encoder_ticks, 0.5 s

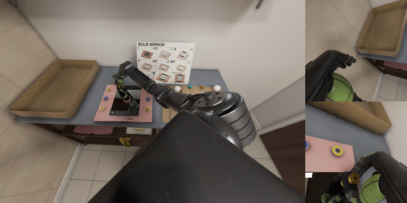R joints 40 19 -17 65 29 -64 -7, 643 -252 46, 1 0 -100, 97 22 1, 35, tips 15 23 124, 25 73 126, 6 74 126, -10 40 66, -22 39 59. L joints 114 62 -73 111 87 -97 48, 442 275 450, 0 0 -100, -100 0 0, 96, tips 15 12 123, 21 -106 124, 4 -106 125, -13 -107 122, -28 -104 102. Torso joints 460. Base. Head -44 55. Camera 76 -48 618, 41 -40 -82, -69 -72 0
2509,2261,1858,2790,2383,1318,1969,35,15,23,124,25,73,126,6,74,126,-10,40,66,-22,39,59,3350,2755,1214,3313,3032,942,2594,96,15,12,123,21,-106,124,4,-106,125,-13,-107,122,-28,-104,102,460,0,0,2048,1547,2675

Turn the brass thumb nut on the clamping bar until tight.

2554,2230,1843,2714,2377,1339,1952,33,15,23,124,23,70,125,6,71,126,-10,41,66,-21,39,59,3350,2756,1214,3313,3033,942,2594,96,15,12,123,21,-106,124,4,-106,125,-13,-107,122,-28,-104,102,460,0,0,2047,1549,2674
